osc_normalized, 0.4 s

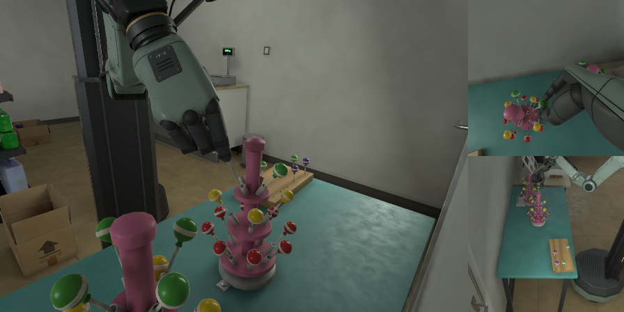R 665 -13 290, -14 51 -85, 90 -29 -32, 11, tips 20 34 149, 21 73 150, 8 54 76, -13 52 67. Base. Camera 993 -219 418, -77 54 -35, 57 82 3

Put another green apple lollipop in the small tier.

[-0.005, 0.048, -0.073, 0.048, 0.038, 0.015, 1.00, 0.000, 0.000, 0.000, 0.000, 0.000, 0.000, 0.000, 0.000, 0.000, 0.000, 0.000, 0.000, 0.000, 0.000, 0.000]
